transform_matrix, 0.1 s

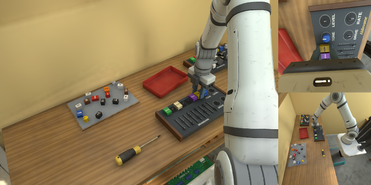R 467 -314 899, 1 0 -100, -100 1 -1, 31. Base. Camera 3 267 1541, 65 -38 -66, -55 -83 -6
matrix: -0.010 -1.000 0.005 0.467 -1.000 0.010 -0.002 -0.314 0.001 -0.005 -1.000 0.899; gripper: 0.031
base: 0.000 0.000 0.000

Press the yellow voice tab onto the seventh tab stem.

matrix: -0.010 -1.000 0.005 0.467 -1.000 0.010 -0.001 -0.314 0.001 -0.005 -1.000 0.897; gripper: 0.046
